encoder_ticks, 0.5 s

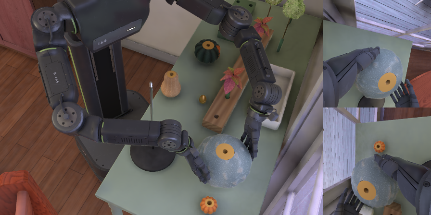R joints 66 21 -73 75 -115 55 -33, 645 30 149, 31 89 -34, 23 -42 -88, 33, tips 51 78 71, 28 118 84, 4 129 86, -19 123 80, -40 100 74. L joints 72 33 -77 61 103 -58 96, 658 118 151, 2 -94 -34, -35 -33 88, 33, tips 50 -78 71, 28 -118 84, 5 -130 85, -19 -124 79, -40 -102 72. Torso joints 669. Base. Camera 977 -411 1179, -47 33 -82, 57 82 0
2800,2283,1220,2903,742,2672,1674,33,51,78,71,28,118,84,4,129,86,-19,123,80,-40,100,74,2862,2426,1175,2739,3214,1384,3135,33,50,-78,71,28,-118,84,5,-130,85,-19,-124,79,-40,-102,72,669,0,0,2048

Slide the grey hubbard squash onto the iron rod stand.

2852,2432,1295,3018,912,2756,1540,18,50,79,71,28,116,86,5,126,89,-18,114,90,-39,95,78,2965,2417,1125,2955,3120,1423,3489,18,50,-78,71,28,-117,85,4,-122,93,-19,-120,83,-41,-100,74,669,0,0,2048
